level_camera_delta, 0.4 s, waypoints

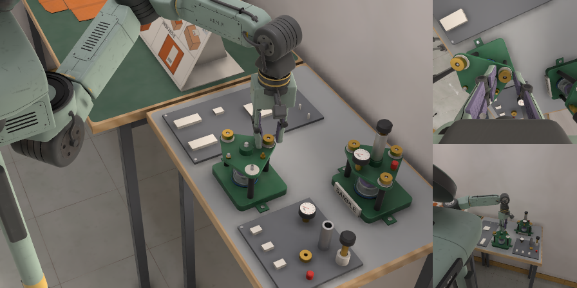R 119 885 951, 0 100 0, 100 0 10, 33. Base. Camera 1005, 1 69 72, 100 -1 0

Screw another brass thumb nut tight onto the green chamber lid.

R500500501500471500486
